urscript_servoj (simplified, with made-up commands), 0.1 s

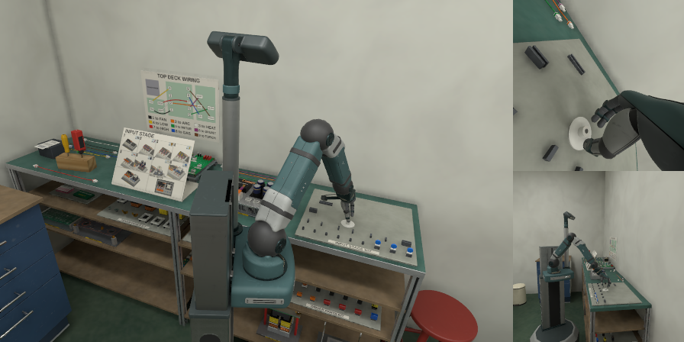R joints -47 31 113 -3 -24, 446 413 52, 23 -11 -97, 41 91 0, 31, tips 15 24 124, 24 70 126, 7 70 125. Torso joints 608. Base. Camera 2 -777 867, 2 89 -45, 100 0 4
servoj([-0.8184, 0.5414, 1.9733, -0.0605, -0.4158])
rq_move(172)
set_thumb([0.015, 0.024, 0.124])
set_index([0.024, 0.070, 0.126])
set_middle([0.007, 0.070, 0.125])
set_torso([0.608])
set_base([0.000, 0.000, 0.0000])

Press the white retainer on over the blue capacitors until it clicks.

servoj([-0.8178, 0.5409, 1.9741, -0.0616, -0.4173])
rq_move(173)
set_thumb([0.015, 0.024, 0.125])
set_middle([0.007, 0.070, 0.126])
set_base([0.000, 0.000, 0.0001])
